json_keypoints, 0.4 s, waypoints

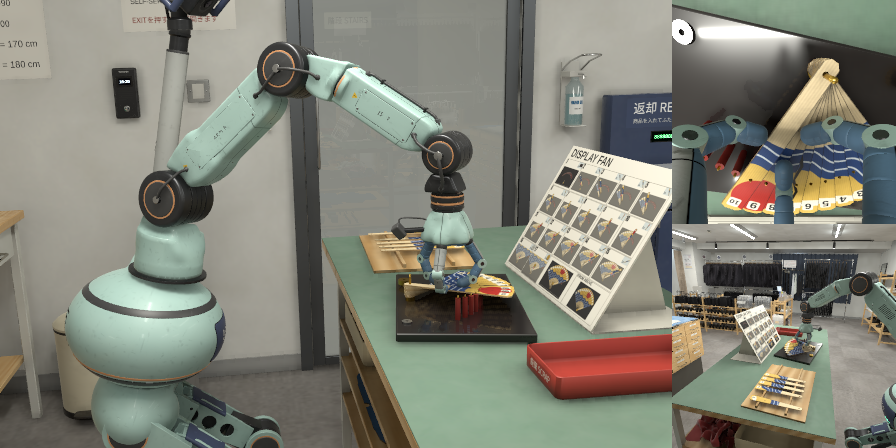R 465 -306 45, 0 0 -100, 52 85 0, 35, tips 0 -25 132, 22 12 132, -22 13 132. Base. Camera 110 -1499 452, 12 97 -22, 99 -13 -3
{"arm": {"points": [465.1, -306.2, 165.4, 451.1, -329.7, 45.4, 479.8, -282.5, 45.5], "thumb": [0.0, -25.3, 132.2], "index": [22.3, 12.5, 132.0], "middle": [-22.5, 13.0, 132.0]}, "base": [0.0, 0.0, 0.000]}

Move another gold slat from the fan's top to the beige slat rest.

{"arm": {"points": [465.2, -306.1, 163.3, 453.5, -325.6, 43.3, 477.3, -286.5, 43.3], "thumb": [0.0, -20.3, 132.2], "index": [18.2, 10.3, 132.9], "middle": [-18.4, 10.9, 132.8]}, "base": [-0.1, 0.0, 0.000]}
